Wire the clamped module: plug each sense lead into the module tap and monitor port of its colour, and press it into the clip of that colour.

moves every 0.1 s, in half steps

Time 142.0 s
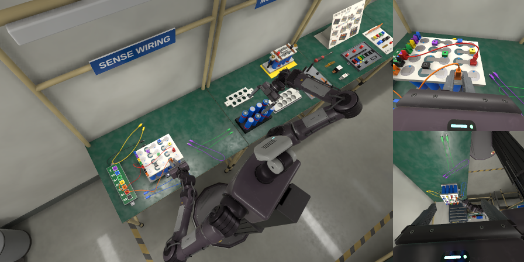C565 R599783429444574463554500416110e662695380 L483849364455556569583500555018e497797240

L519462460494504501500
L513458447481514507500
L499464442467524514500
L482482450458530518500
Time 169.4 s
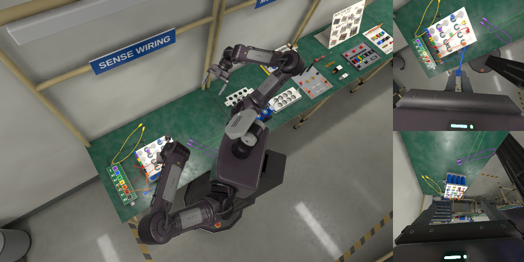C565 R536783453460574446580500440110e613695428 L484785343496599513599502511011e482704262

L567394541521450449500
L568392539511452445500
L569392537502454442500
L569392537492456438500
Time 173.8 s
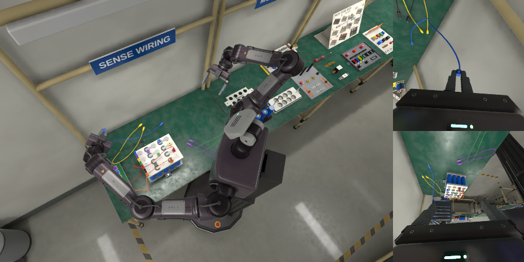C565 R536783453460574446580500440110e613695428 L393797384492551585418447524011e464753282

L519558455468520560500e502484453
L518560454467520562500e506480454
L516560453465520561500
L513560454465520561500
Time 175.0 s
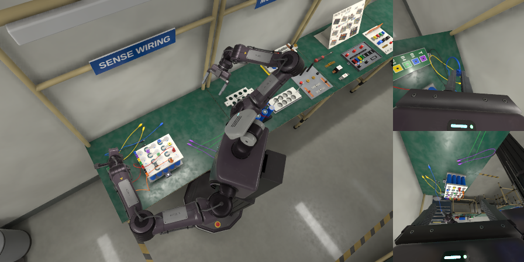C565 R536783453460574446580500440110e613695428 L400823365461572558495436576011e466746266

hold
L507512485487508513500
L512538467466518530500
L515554455454526542500e495486516
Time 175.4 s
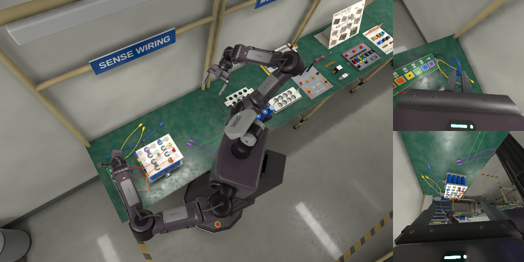C565 R536783453460574446580500440110e613695428 L401829361455574550512450586011e466745266

L514556452452528545500e495484518
L513556454455526544500e496508509
L512560460457524541500e496532507
L510580466465518532500e498554511
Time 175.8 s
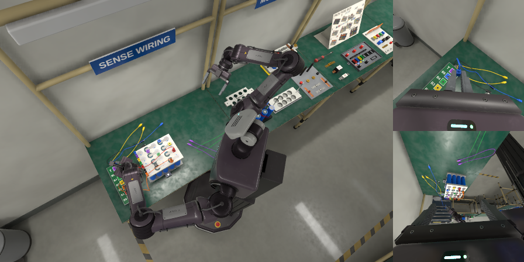C565 R536783453460574446580500440110e613695428 L403842352440572535539489591011e466746268

L508608477476514523500e501578517
L504620486487508513500e504588527
L504618493e508586536
L502594497e513576528
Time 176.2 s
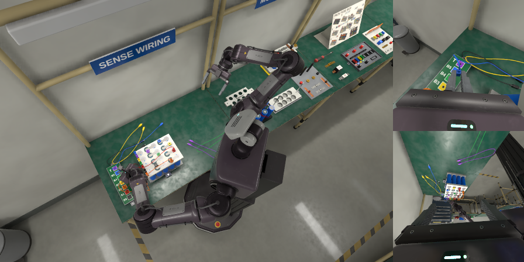C565 R536783453460574446580500440110e613695428 L404868350436570531544501590011e466764273

L501568498e514560519
L502540497e509534515
R502498497
L501500498
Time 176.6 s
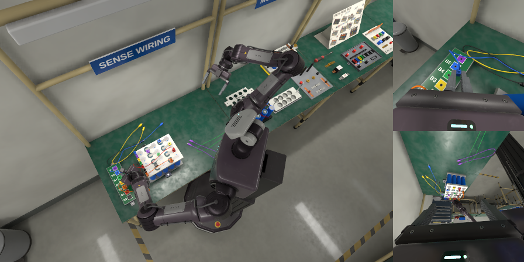C565 R536783453460574446580500440110e613694428 L404875350435570531544500590011e468772276

hold
hold
L487500501
L466502502
L459508504
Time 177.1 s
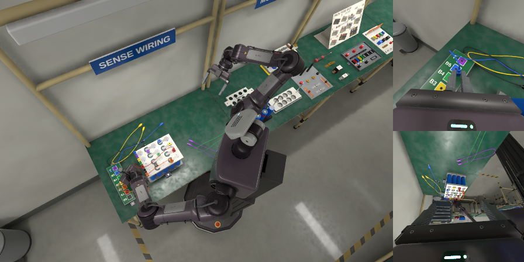C565 R536783453460574446580500440110e613695428 L400876350435570532544500590011e468773278

L468514505499500497500
L482516502
L491516499
L497518501
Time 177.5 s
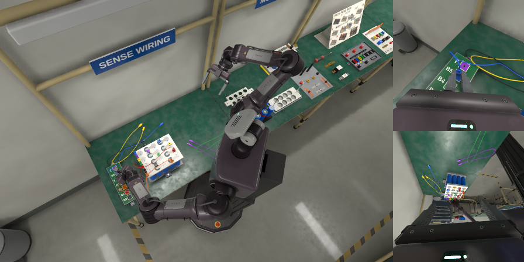C565 R536783453460574446580500440110e613694428 L395879352437571531544500590011e469776283

L500520500
L504526498
L501534498
L501528498
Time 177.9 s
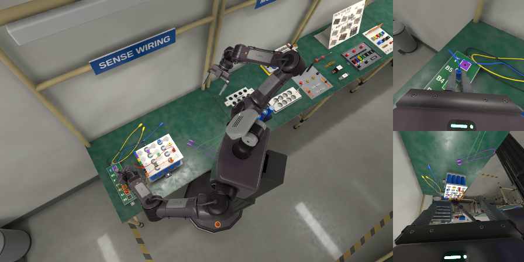C565 R537783452460574446580500440110e612694428 L395882352435570531544500590011e471780286

hold
hold
L502524497
L502510497
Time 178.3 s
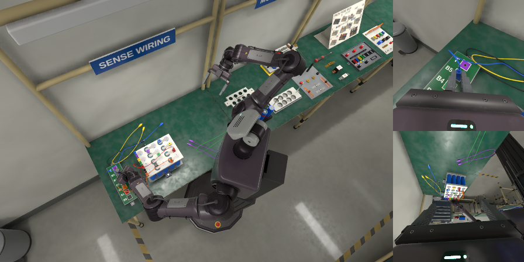C565 R537783452460574446580500440110e612695428 L395882352434569532543500590011e471780286

L503498499
L503494499
hold
hold
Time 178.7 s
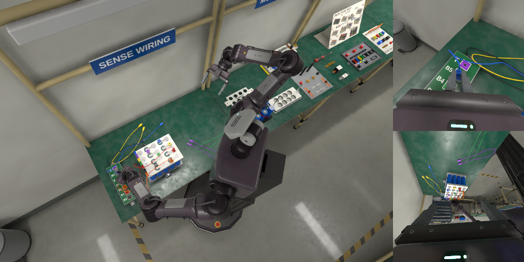C565 R536783453460574446580500440110e612695428 L395882352437571531544500590011e470778285

hold
L503496499
L503500499500500500510
L503500499502500501507
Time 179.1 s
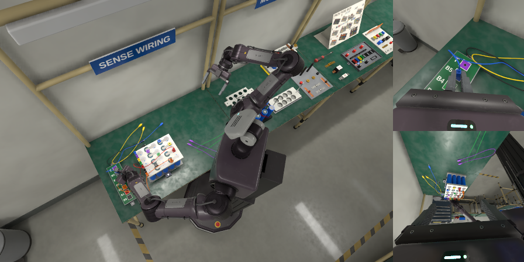C565 R536783453460574446580500440110e613694428 L395882352436571531544500590011e470779285

hold
hold
hold
hold
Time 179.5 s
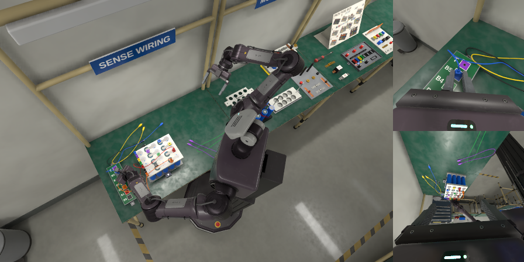C565 R536783453460574446580500440110e613695428 L395882352436570531544500590018e471779285

L503494495
L518474488
L531448477500500500503
L529414466
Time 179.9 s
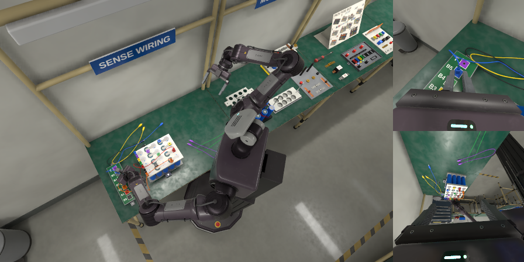C565 R536783453460574446580500440110e613694428 L398877350436570531544500590018e469774279

L518392457501500498500e488424423
L499392457513494494500e498430425
L486410460528488490500
L480434468544482483500
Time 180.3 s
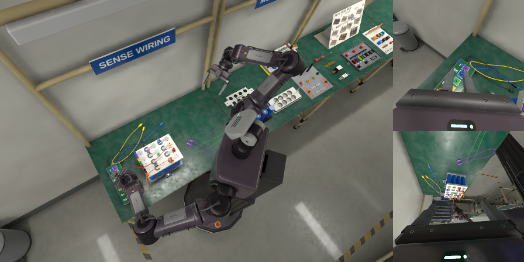C565 R536783453460574446580500440110e613695428 L399855341437569536539489591021e469760261

L482454472555478478500
L484464473561474475500
L484464473562472474500
L484462473558472469500
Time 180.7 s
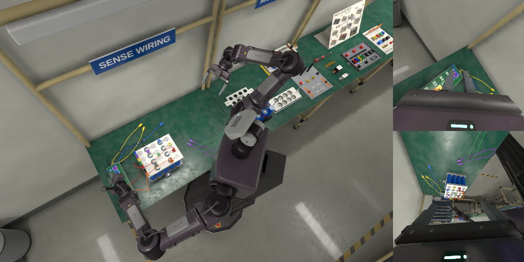C565 R536783453460574446580500440110e613695428 L395846336441561553516444582021e475762248

L483462470555472462500
L483462470552472457500
L485464471548472455500e511496483
L486464470543472452500
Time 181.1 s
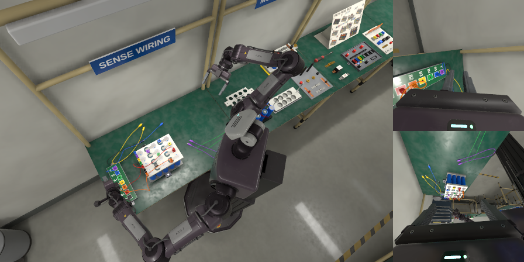C565 R536783452460574446580500440110e613695428 L391838330446555564479418553021e479762242

L485464469541470448500
L486466467536468445500
L486466467528468442500
L484464466524468441500
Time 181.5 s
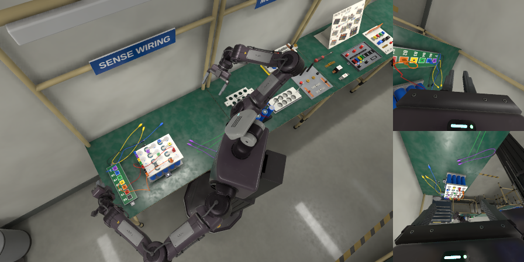C565 R536783452460574446580500440110e612695428 L388831323454558567436426521021e481760240

L486466467520466439500
L486468467511462438500
L488470466503462440500
L489472469500462445500
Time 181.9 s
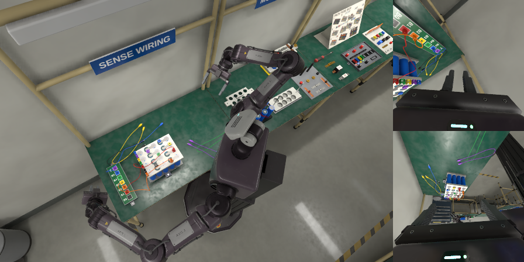C565 R536783452460574446580500440110e613695428 L384824315466570562408462493021e477756244

L491476470498466448500
L495478475497472457500
L496482481496478466500
L498488484497484475500
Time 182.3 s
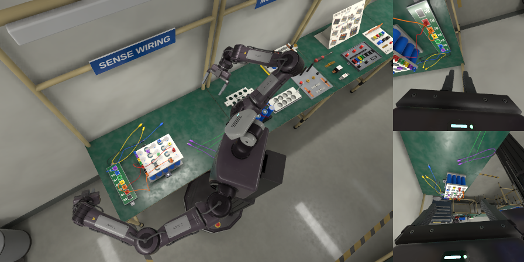C565 R536783452460574446580500440110e613695428 L382819310478581554404493472021e471751254

L499490490499488483500
L502494494498494492500
hold
L504500498
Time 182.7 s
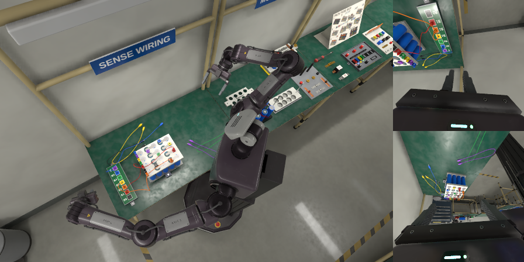C565 R536783453460574446580500440110e613695428 L382818309482583553406500467021e468750259

hold
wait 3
L506498499
hold
hold
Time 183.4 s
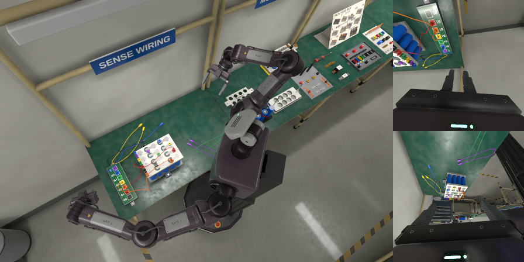C565 R536783453460574446580500440110e613695428 L382818309482583553406500467021e469750258

hold
B500500498
B498501492
B496503482
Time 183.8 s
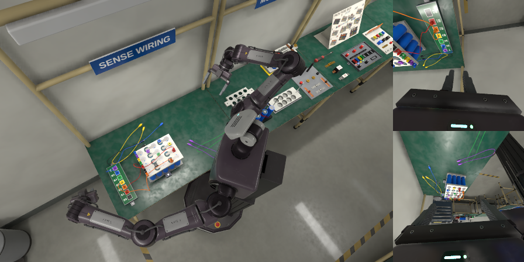C565 R538783453459574447579500439110e614695427 L382819311483583553405500468021e468750259

B494505472
B492506464
B490507456
B489508448
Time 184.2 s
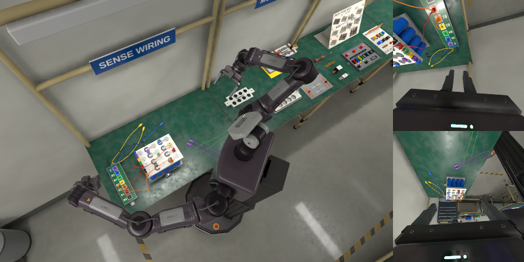C565 R556783452453574452571500430110e626694419 L383818330489583555402500480021e463750266

B488510441
B486511435
B485511430
B484512426
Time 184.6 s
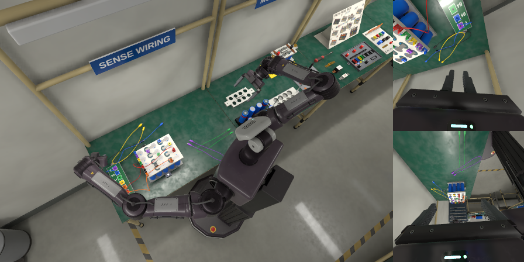C565 R584783446444574463556500417110e645695400 L390818362500583556400500500021e456750283

B484513423
B484513421
B483513420
L501500498 B483514420
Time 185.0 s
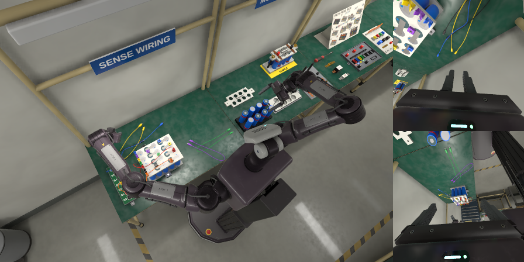C565 R615783432437574477534500406110e664695373 L407818397514583554403500524021e452750304

B484513421
B484513423
B485512427
B486511432
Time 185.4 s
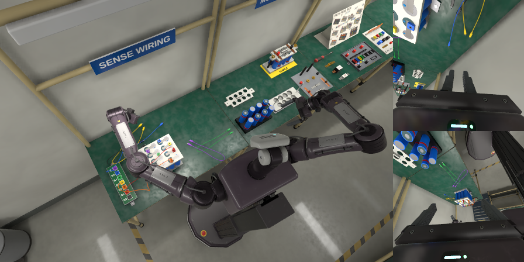C565 R641783412433574492511500401110e675695343 L431818426526583549411500546021e453750325

B487510437
B488509444
B489508451
B491507459
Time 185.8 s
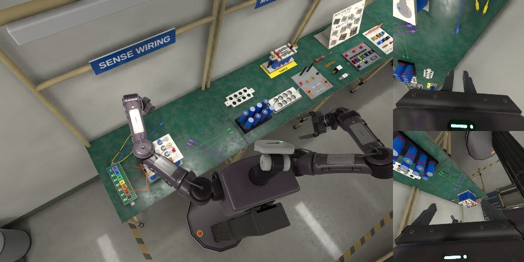C565 R657783394433574503495500400110e679695319 L451818442533583544420500560021e457750341

B493505466
B495504475
B497502485
hold
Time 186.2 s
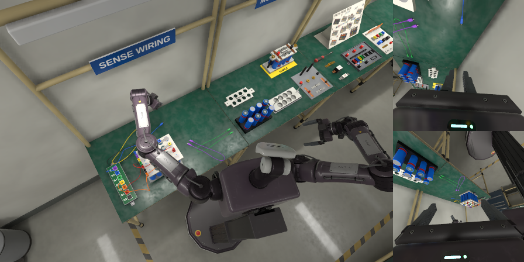C565 R662783386433574508488500401110e679695308 L460818448536583542424500565021e460750348

hold
hold
hold
hold
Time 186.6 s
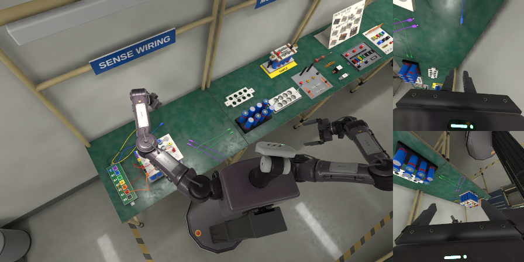C565 R662783387433574508489500401110e679695308 L460818448536583542424500565021e460750348

hold
R499506497e504508505 L500504496e506508506
R499518497e504520505 L501516498e506518506
R501530498e502532504 L501530498e506530506
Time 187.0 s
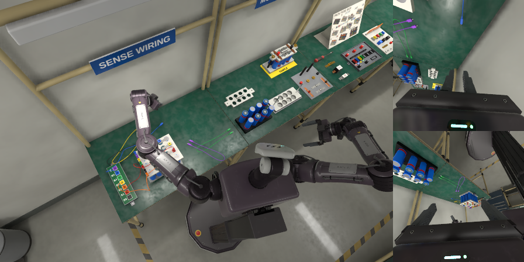C565 R662786386433574508489500401110e679696308 L460821448536583542424500565021e460752348

R500538500e502540504 L501540498e506540506
R498548499e506544506 L500548496e506546506
R499548497e506544506 L500548496e506546506
R500544496e504544505 L500544496e506544506
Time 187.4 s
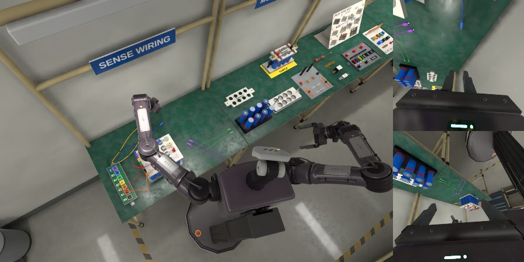C565 R662796387433574508489500401110e679705309 L460832448536583542424500565021e460761348

R499540497e502542504 L502540497e506542506
R499536497e502542504 L499536497e504540505
R499538497e502542504 L499536497e504540505
R501538498e502542504 L499538497e504540505
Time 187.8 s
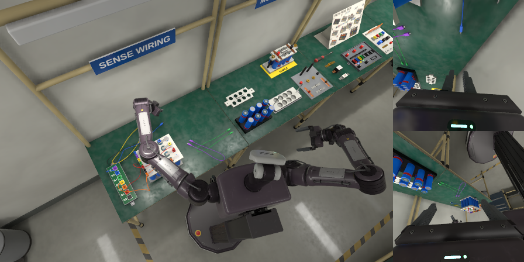C565 R662804387433574508489500401110e679714309 L460839448536583542424500565021e460770348

R499540497e502542504 L502540497e504542505
R499540497e502542504 L502540497e504542505
R499540497e502542504 L500540496e504542505
R501540498e502542504 L499540497e506542506
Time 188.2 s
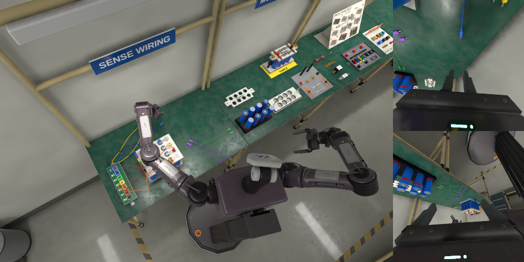C565 R662814387433574508489500401110e679723309 L460850448536583542424500565021e460779348

R501540498e502542504 L499540497e506542506
R499538497e502542504 L501538498e504540505
R499532497e500540500 L502532497e504538505
R499522497e498536496 L500522496e502532504
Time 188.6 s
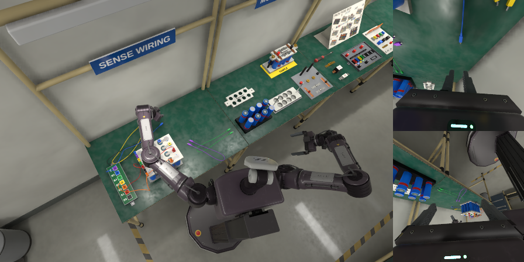C565 R662822387433574508489500401110e679732309 L460858448536583542424500565021e460788348

R499510497 L499510497
hold
hold
hold
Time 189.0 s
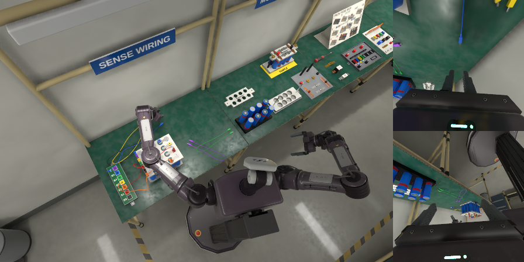C565 R662823387433574508489500401110e679735308 L460858448536583542424500565021e460790348

hold
L502492497
L504492498
L504530500500502500500
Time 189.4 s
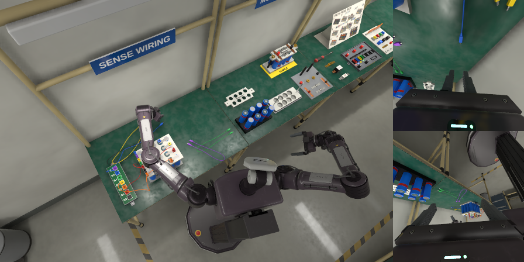C565 R662823387433574508489500401110e679735308 L460858448536583542424500565021e460789348

L506576502
L506592499500502500500
L503582499
L501560498
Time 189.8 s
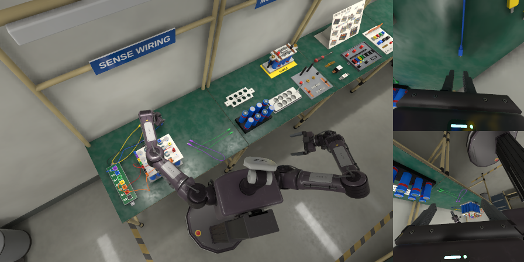C565 R662823387433574508489500401110e679735308 L461875449537583542425500566021e464797351

L502540497
L500520496
hold
hold
hold
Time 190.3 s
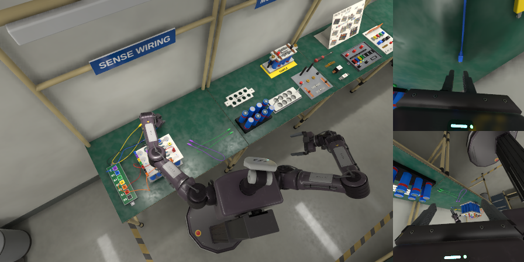C565 R662823387433574508489500401110e679735308 L461881449537583542425500566021e466800353

L492512490
L485526483
L485532483503498499500
L487530487
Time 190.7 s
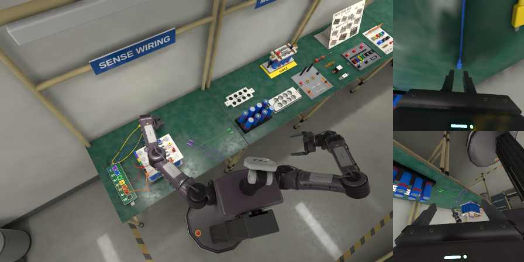C565 R662823387433574508489500401110e679735308 L459885447537583543425500566021e466803352

L492528490500498500500
L500522496500500500479
L502512497
hold
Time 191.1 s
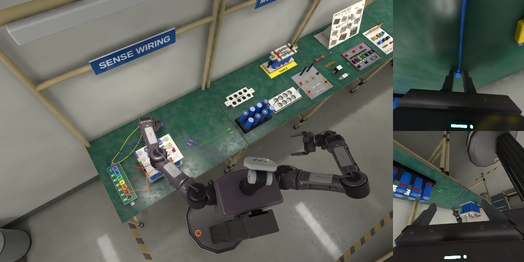C565 R662823387433574508489500401110e679735308 L458891446537583543424500565021e467805353

hold
hold
hold
L502494497
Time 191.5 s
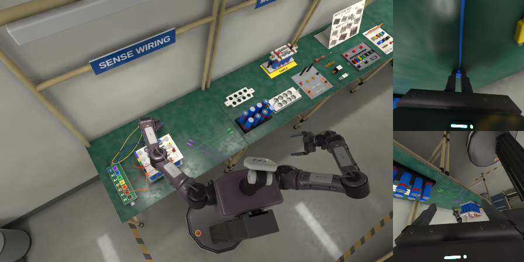C565 R662823387433574508489500401110e679735308 L458890446537583543424500565011e467805353

L502468497
L500436496
L499402494
L500378496
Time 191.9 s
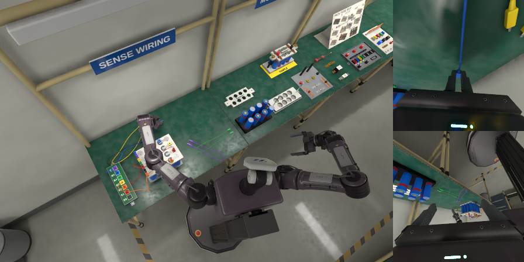C565 R662823387433574508489500401110e679735308 L458878446536583543424499565011e462799348

L498366492503500499500
L491366485506498499500e467446462
L476374468513498499500e456452436
L460384451520498499500e452472412
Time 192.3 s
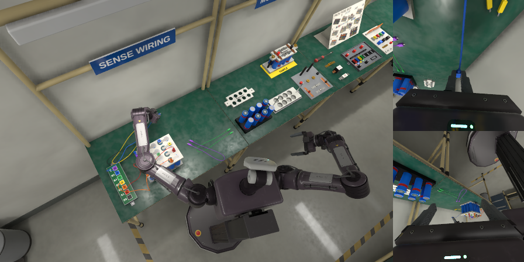C565 R662823387433574508489500401110e679735308 L455849443536580548423496564011e453788337

L445398434528496497500e450492386
R499498497 L435408424534494496500
L431414419537494495500
L432416421537494498500
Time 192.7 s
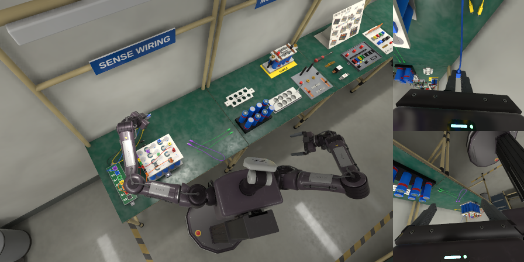C565 R662823386433574508489500401110e679735308 L441829427535566567420483558011e444787310

L432416421537494498500
L433414419537494498500
L432414418537494498500
L431416415533494500500
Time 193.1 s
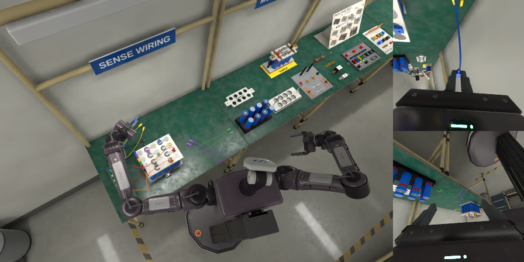C565 R662823386433574508489500401110e679735309 L426810409532544584418469547011e445786285

L431416415529492502500
L432416418523492505500
L430418417517490511500e515502462
L430420417510488514500
